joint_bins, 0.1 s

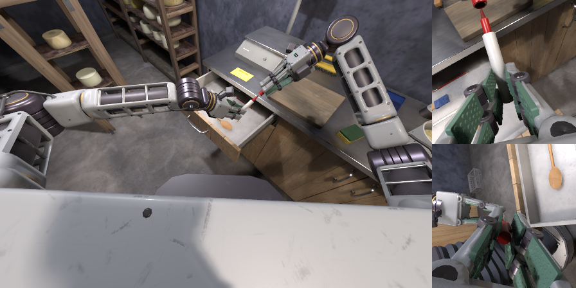R joints 47 42 -30 94 105 -98 32, 559 -169 337, -18 73 -66, 9 -66 -75, 15. L joints 73 44 -88 120 -118 37 -161, 508 -69 256, 32 -72 -62, -90 -43 4, 15. Torso joints 394. Camera 94 2 695, 51 2 -86, 5 -100 0

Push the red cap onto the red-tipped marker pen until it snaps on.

127 128 128 129 128 129 128 0 128 128 128 128 128 128 128 0 128
